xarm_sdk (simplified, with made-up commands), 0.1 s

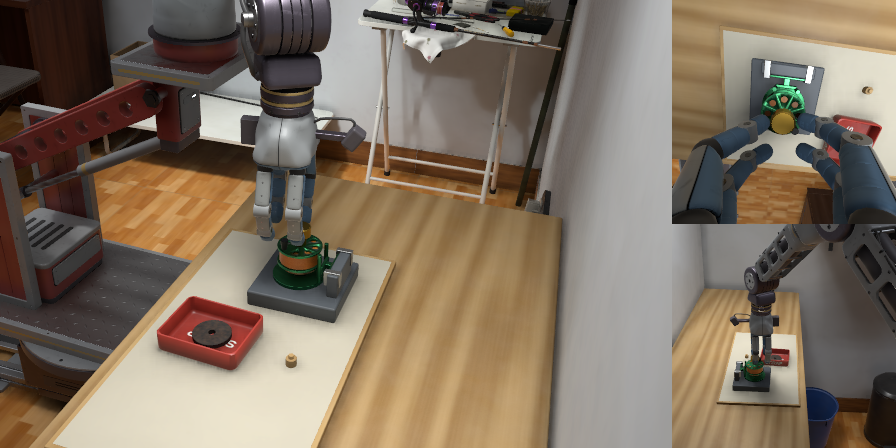R 663 -498 107, 0 0 -100, 20 -98 0, 29, tips 18 -22 146, 18 22 147, -18 21 146, -18 -21 146. Base. Camera 964 -1209 561, -27 82 -51, 94 34 4
arm.set_servo_cartesian([663.2, -498.3, 106.7, -180.0, 0.0, 11.7])
arm.set_gripper_position(193)
arm.move_thumb(18.0, -22.4, 146.4)
arm.move_index(18.4, 22.2, 146.9)
arm.move_middle(-18.4, 20.8, 146.0)
arm.move_ring(-18.4, -21.0, 146.1)
base.move(0.0, 0.0, 0.0)

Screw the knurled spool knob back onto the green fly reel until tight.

arm.set_servo_cartesian([667.6, -506.4, 106.7, -180.0, 0.0, 42.2])
arm.move_thumb(18.0, -22.4, 145.9)
arm.move_index(18.4, 22.3, 146.1)
arm.move_middle(-18.4, 21.2, 146.1)
arm.move_ring(-18.4, -21.7, 146.2)
base.move(-0.2, 0.0, 0.0)
